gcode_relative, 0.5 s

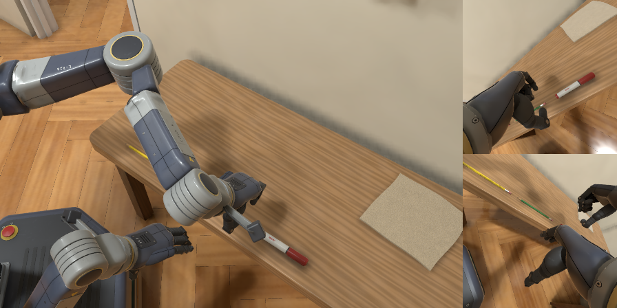R 367 -49 50, 0 1 -100, 82 57 1, 96, tips 15 -12 123, 21 106 124, 4 106 125, -13 107 122, -28 104 102. L 556 -11 105, 0 0 -100, -71 -70 0, 28, tips 16 -17 107, 16 -77 108, 6 -44 74, -10 -40 66, -21 -39 60. Camera 487 -395 831, 7 60 -80, 99 -14 -2

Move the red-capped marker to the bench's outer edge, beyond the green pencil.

M2
